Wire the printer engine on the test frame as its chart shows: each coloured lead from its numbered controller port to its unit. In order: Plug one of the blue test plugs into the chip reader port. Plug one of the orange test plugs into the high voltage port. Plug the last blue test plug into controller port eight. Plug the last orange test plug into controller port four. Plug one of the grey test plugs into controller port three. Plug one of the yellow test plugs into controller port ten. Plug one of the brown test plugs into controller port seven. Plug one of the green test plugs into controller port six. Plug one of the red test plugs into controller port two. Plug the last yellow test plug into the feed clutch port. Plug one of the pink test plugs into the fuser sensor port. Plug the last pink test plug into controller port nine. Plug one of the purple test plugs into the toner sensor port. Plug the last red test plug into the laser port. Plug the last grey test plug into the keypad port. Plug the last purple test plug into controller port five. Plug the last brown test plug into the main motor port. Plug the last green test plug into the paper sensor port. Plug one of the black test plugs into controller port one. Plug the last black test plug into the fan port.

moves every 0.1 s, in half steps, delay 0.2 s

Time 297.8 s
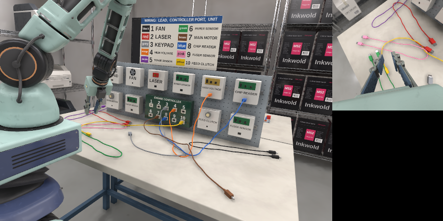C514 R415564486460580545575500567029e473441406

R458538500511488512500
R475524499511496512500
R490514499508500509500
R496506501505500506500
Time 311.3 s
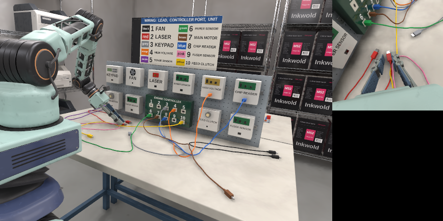C514 R446583518571571498497500400025e426474463

hold
hold
R500500500500500500475
hold
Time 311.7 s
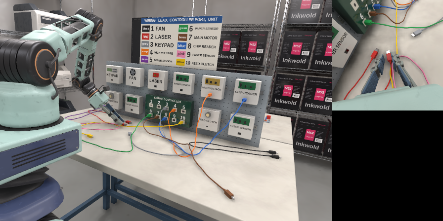C514 R446584518571571498497500400025e426474463

hold
hold
hold
hold
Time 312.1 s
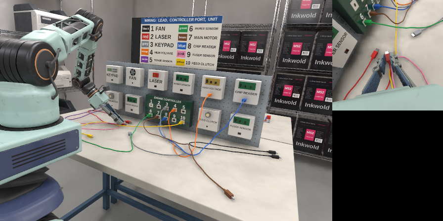C514 R446584518571571498497500400015e426474463

R498498499
R498488499
R500476500
R500458500
R500446500
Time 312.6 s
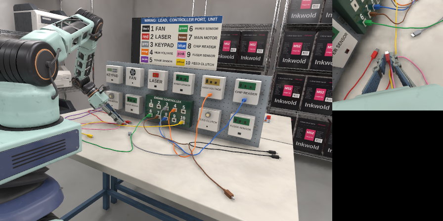C514 R446582518571571498497500400015e426472462

R500452500
R502466501
R502480501
R500490500
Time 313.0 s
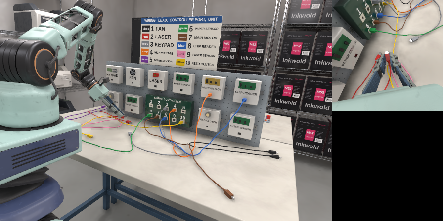C514 R446572518571571498497500400015e426466459

hold
hold
hold
R505486497
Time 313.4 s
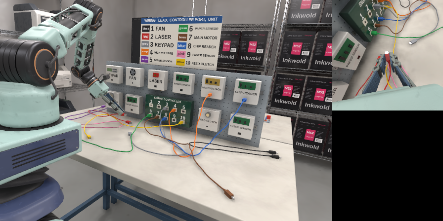C514 R446570518571571498497500400015e426465458

R513470491500496500500
R526460483500482500500
R538458476500468500500
R549464466499456498500
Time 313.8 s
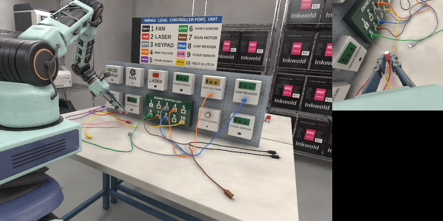C514 R449564516571570503503500400015e429458454

R559472461499448498500
R564480458499444498500
R565486456501442498500
R564490458501442498500
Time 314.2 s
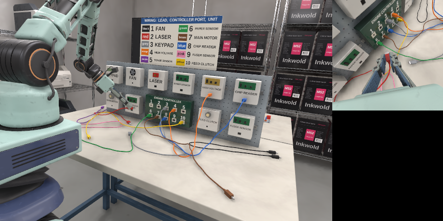C514 R461558508566569529540500409015e436441438

R567492463500442500500
R566496482500446500500e560478430
R564500502501450498500
R556504529501464498500
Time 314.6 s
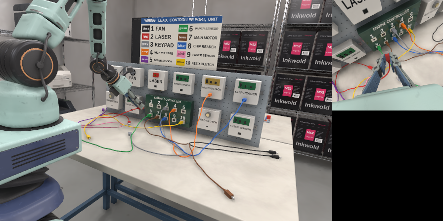C514 R476556501549568555575499434015e445432420

R542508548500480500500
R531508551
R522506538502498499500
R512502522
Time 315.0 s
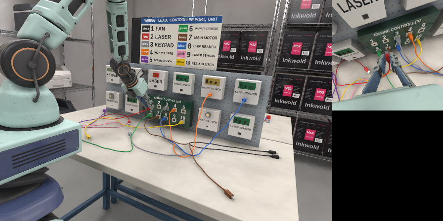C514 R486558509538568562586499448015e455435419

R505500512
hold
hold
hold
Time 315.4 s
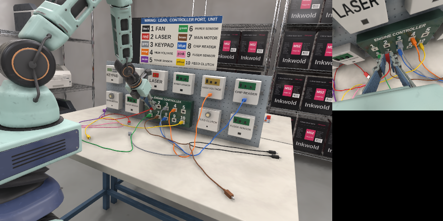C514 R487558512539567563586499449015e456437421

R510496507502498501500
R519496514
R518498516502498501500
R511498512
R505500510
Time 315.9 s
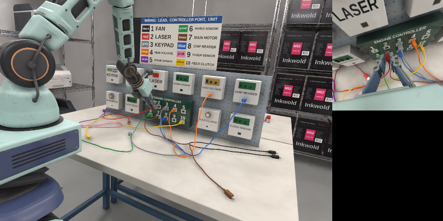C514 R490558514538567564586500450015e458438421

R504500509
R504500509
R505498510
R509498513
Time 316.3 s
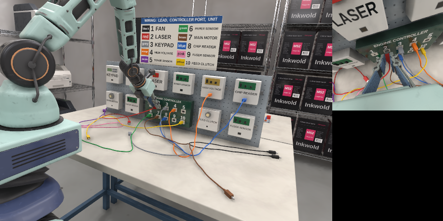C514 R491558516537567564587500450015e458438422

R511500518
R514500523
R518500530
R519500535
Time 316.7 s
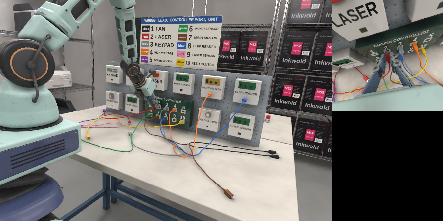C514 R491558516537568564587500450015e458439422

R522500538
hold
R521498535
R516500525
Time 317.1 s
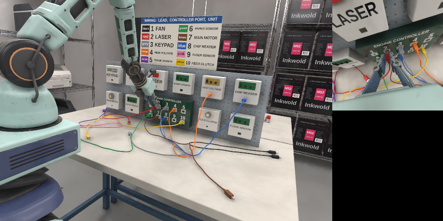C514 R491558516536569563587500450016e457439423

R501500504
R499500502
R498500499
hold
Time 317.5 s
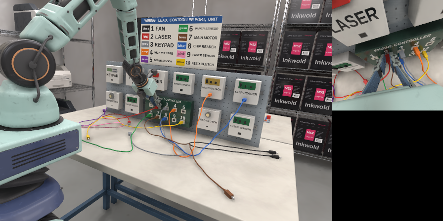C514 R493558519537567564587500450015e459440423

hold
R498498499500500500510
hold
hold
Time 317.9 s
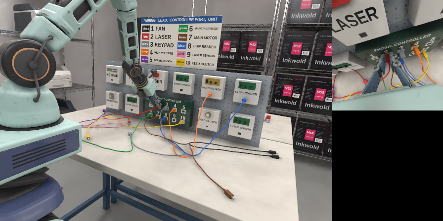C514 R493558519538567564587500450015e459440423

hold
R496498493
R489492480
R478480460
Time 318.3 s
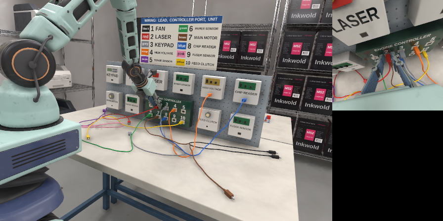C514 R493557519537567564587500450025e458439423

R466470438500502500500
R460466428500512500500
R463468433498528499500
R463478448498542499500e423470499
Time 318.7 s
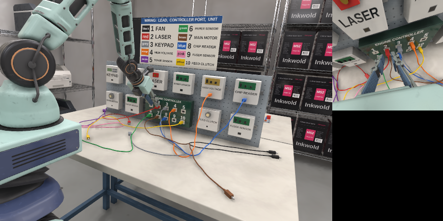C514 R487552508539566564586500448025e451431415

R458492459498552501500
R450504463498558501500
R443510467498560501500
R439516468498562501500
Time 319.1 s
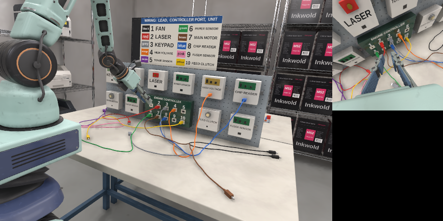C514 R478548497556567549565501424025e437427417

R440520470498562501500
R437520471498560501500
R437518471498560501500
R434518470498560501500
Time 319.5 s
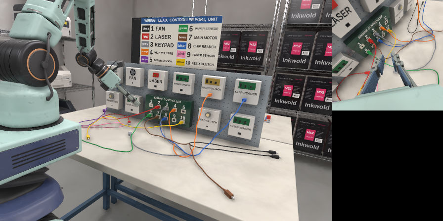C514 R465552491571568519525501403025e430434430

R434520470498560501500
R437518471499560502500
R437518471500560500500
R437520471500560500500
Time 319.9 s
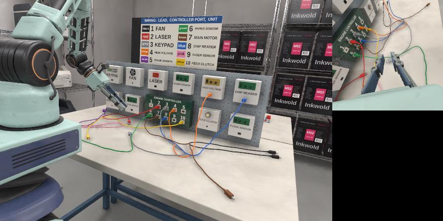C514 R451555484571569485480500402025e426443442

R437522473499560502500
R441524474501558502500
R441528474502560501500
R445536476502556501500
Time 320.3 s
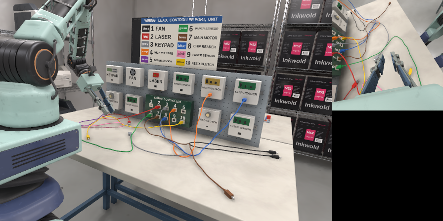C514 R437560478556570456439500421025e425452451

R450544477501550502500
R457544481499538502500
R468538487500520500500
R478528491502508501500
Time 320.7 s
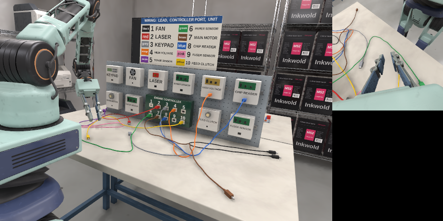C514 R425568472534571438413500452025e426461456

R489516495
R496506499
hold
R500500500
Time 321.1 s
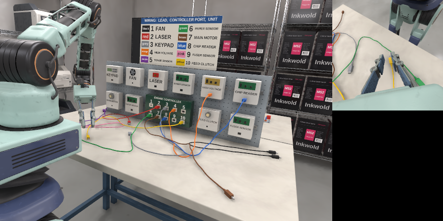C514 R421573471530571436410500457025e426463457

hold
hold
R499510502e508514507
R497522503500502500500e515526513
R496536505e516536517
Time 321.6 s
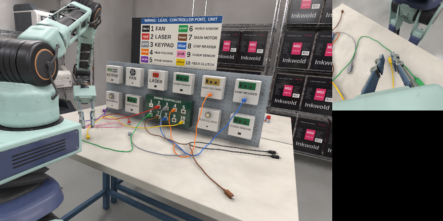C514 R421574471530571436410500457025e426464458

R496544505500502500500e510538517
R497538503
R498524501
hold
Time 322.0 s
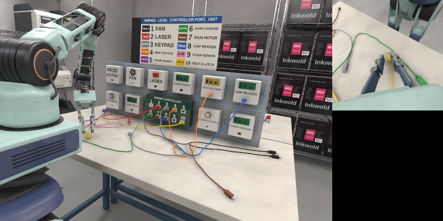C514 R420582472529571436409500458025e428471461

R500502500
hold
hold
R500500500500500500475
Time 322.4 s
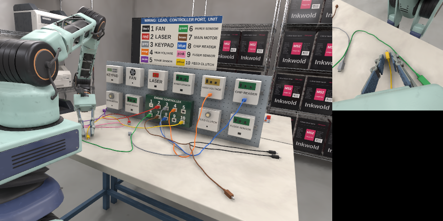C514 R420584472530571436409500458025e428472462

hold
hold
hold
hold
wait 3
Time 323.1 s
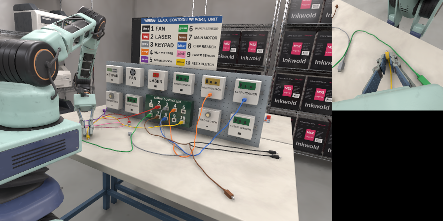C514 R420584472530571436409500458012e428472462

R498498508
R489496522
R487482538
R493460552
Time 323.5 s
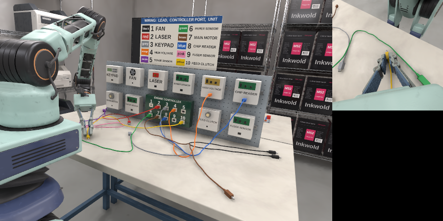C514 R420583473529571436409500458011e427473462

R512436543500498500500
R537416517500492500500
R564420496500478500500
R583440487500460500500
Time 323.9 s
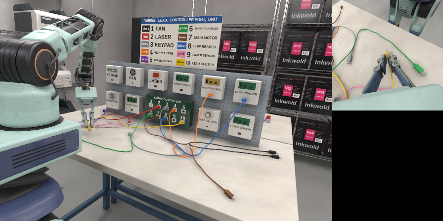C514 R420573482530571436410500457011e428469460

R594464486498448499500
R600484485498442499500
R601498483500442500500
R603506484500442500500
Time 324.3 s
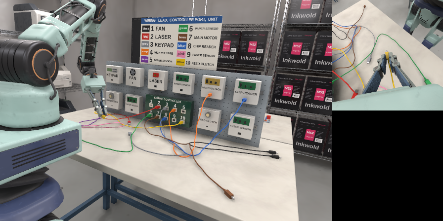C514 R439561480549571449428500431011e433455451

R604508485500442500500
R602508486500442500500
R600508485502442501500
R600508485502442501500
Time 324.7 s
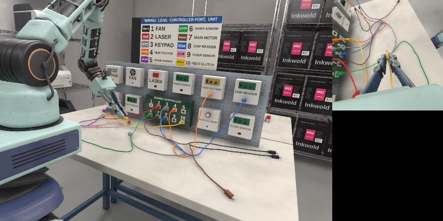C514 R462562476566571475465500406011e438444440

R601508483500442500500
R598508485499442502500
R598508487499442502500
R594508486501444502500
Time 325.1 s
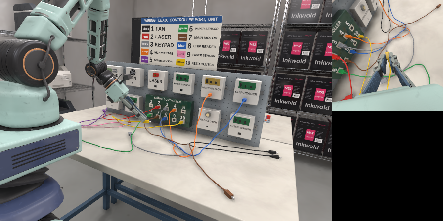C514 R484564473570571506509500400011e445435427

R587508486502448501500
R587508486502448501500
R587508488501448502500e584508418
R588508490501448502500e594518405
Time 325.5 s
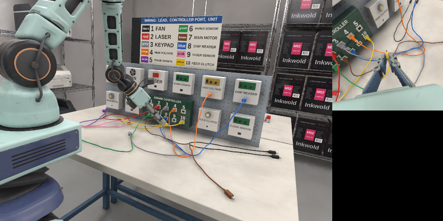C514 R505565470562571534548500412011e456433414

R590506493502448501500e598532393
R593510502502452501500e599548387
R600512514502460501500
R597512532502474499500
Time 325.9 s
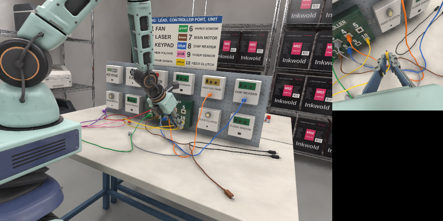C514 R524567468544572554578500437011e476440393

R581512553
R554508551502498499500
R537502536
R527498514
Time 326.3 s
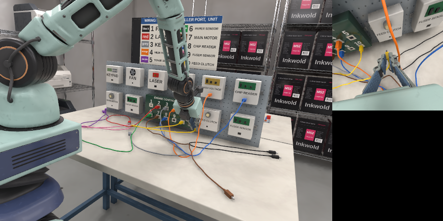C514 R542570476534572560587500451011e490452386

R516498503
hold
R502500501
hold
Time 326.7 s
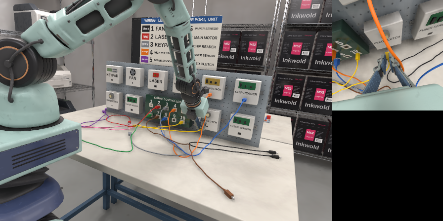C514 R547570478534572561587500451011e491455386

hold
hold
R512498501505500497500
R524498505510500495500
R521500506
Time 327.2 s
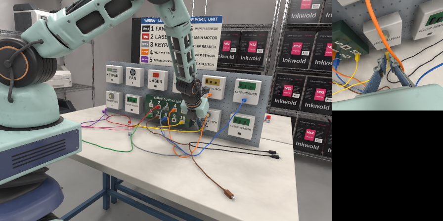C514 R548570478535571562587500451011e492455386

R512500510
R507500510
R504500509
R504500509
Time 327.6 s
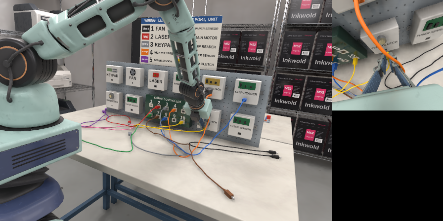C514 R551570480536568564587500451011e494459385

R507500510
R510500517
R512500522
R514500523
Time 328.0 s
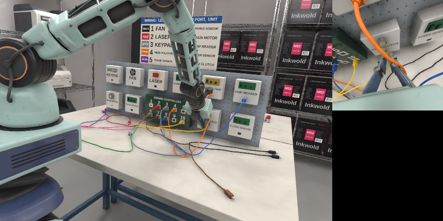C514 R552570482536569563587500451011e494459386

R514500523
R514498523
hold
R507498512
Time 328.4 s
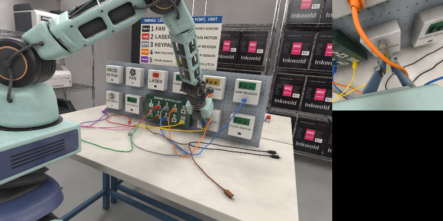C514 R552570483535570563587500451011e494460387

R504498507
R503498505
R501498502
hold
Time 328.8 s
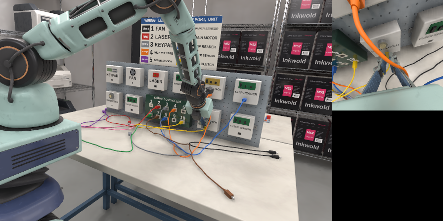C514 R552571483536569563587500451011e494459387

hold
R504500507
R507500512500500500500
R508500515
R510500517
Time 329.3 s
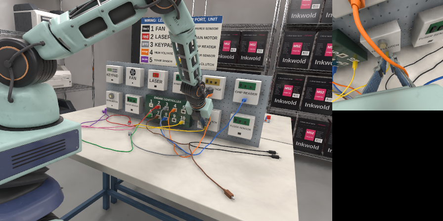C514 R552570483536569563587500451011e494460387

hold
hold
R507502512
R506502508
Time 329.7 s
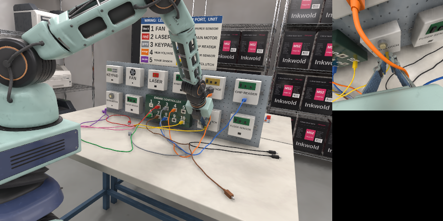C514 R552570483535570562587500451011e494459388

R503502505
R501502502
hold
hold
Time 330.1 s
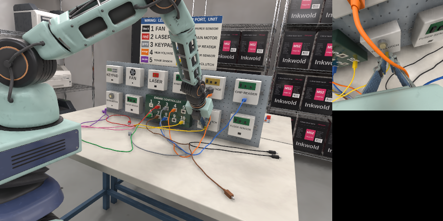C514 R552570483536569563587500451011e494459387

R501500502500500500518
hold
hold
hold
hold
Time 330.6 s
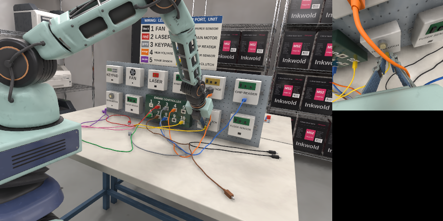C514 R552571483536569563587500451026e494459387

hold
R496496493
R487490480
R475480457
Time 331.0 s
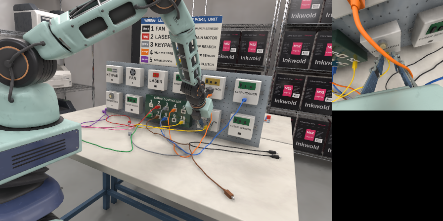C514 R552570482536569563587500451029e494459387

R463470433500498500500
R453462418500492500500
R447462410500482500500
R437466417499472502500
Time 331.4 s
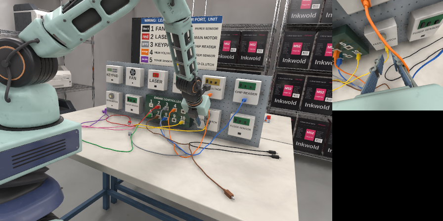C514 R544564469535569564588499452029e489451374

R417474442501462502500
R400480473502454501500
R388488505502450501500
R385496531500448500500
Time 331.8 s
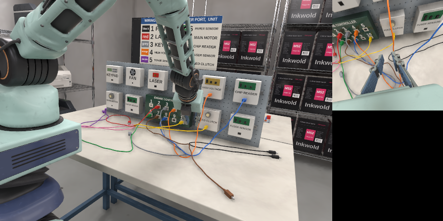C514 R526558456517569570597500477029e485460341

R383500545500448500500e528572481
R380502546500450500500e535566502
R380502546499450502500e539558517
R383502545499450502500
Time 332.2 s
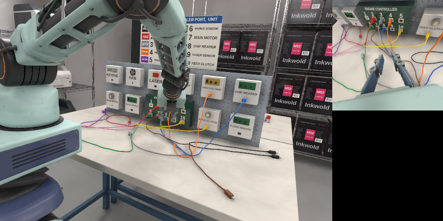C514 R501558464490570571599499514029e490473336

R383502545501450502500
R383502543500452500500
R383502543500452500500
R383502543500452500500e538538586
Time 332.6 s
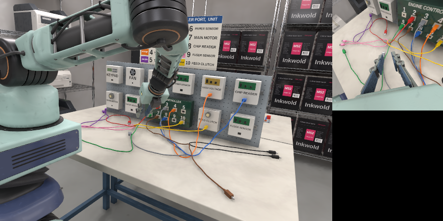C514 R474558474465570562587500550029e499482347

R383502543499452502500
R386500542500452500500
R386500542500452500500
R383502543500452500500
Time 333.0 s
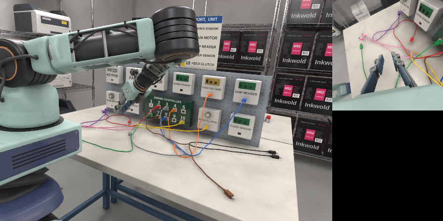C514 R449559483445570545563500578029e506489369

R383502543500452500500e498532637
R388502542500454500500e485534637
R388502542500454500500e473532636
R384508539500456500500
